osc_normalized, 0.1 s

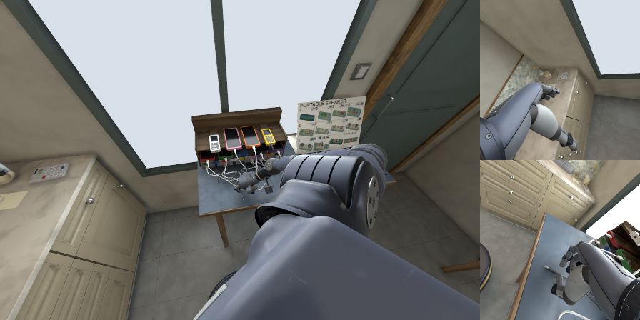R 324 -398 25, 0 8 -100, 84 54 4, 7, tips 17 31 106, 18 63 108, 6 43 74, -10 41 65, -21 39 60. L 608 60 520, 0 0 -100, -100 0 0, 96, tips 15 12 123, 21 -106 124, 4 -106 125, -13 -107 122, -28 -104 102. Base. Head -53 50. Camera 97 -61 756, 39 -51 -76, -79 -61 0

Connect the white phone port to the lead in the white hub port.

[0.001, 0.002, -0.013, 0.000, 0.002, 0.007, 0.85, 0.000, 0.000, 0.000, 0.000, 0.000, 0.000, 0.000, 0.000, 0.000, 0.000, 0.000, 0.000, 0.000, 0.000, 0.000, 0.000, 0.000, 0.000, 0.000, 0.000, 0.000, -1.00, 0.000, 0.000, 0.000, 0.000, 0.000, 0.000, 0.000, 0.000, 0.000, 0.000, 0.000, 0.000, 0.000, 0.000, 0.000, 0.000, 0.000, 0.000, 0.000, 0.000]
